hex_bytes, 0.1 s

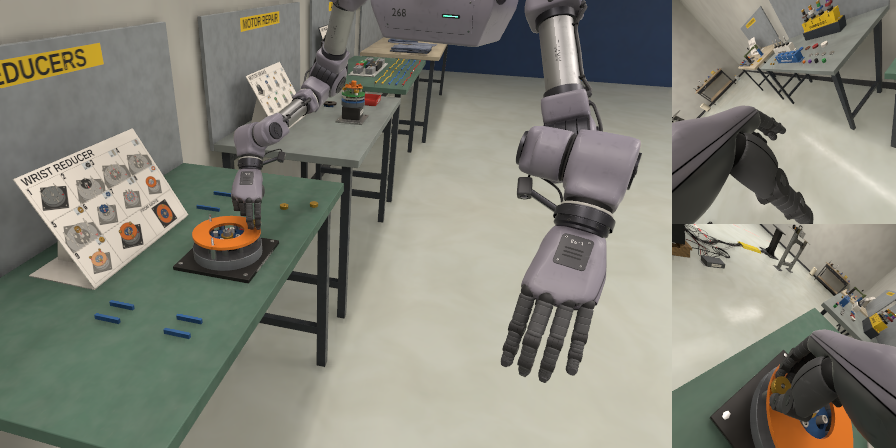R -196 595 1152, 1 100 1, 2 1 -100, 20, tips 15 28 124, 22 63 126, 5 63 125, -12 43 56, -28 39 51. L 251 392 474, 0 100 0, 57 0 82, 96, tips 15 12 123, 26 -105 124, 5 -106 125, -16 -106 122, -40 -102 103. Base. Camera 692, 1 46 89, 100 -3 0

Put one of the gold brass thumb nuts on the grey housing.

8008088017FF804A7BF15800800800800800800800800800800800800800800800800800800800800800000800800800800800800800800800800800800800800800800800800
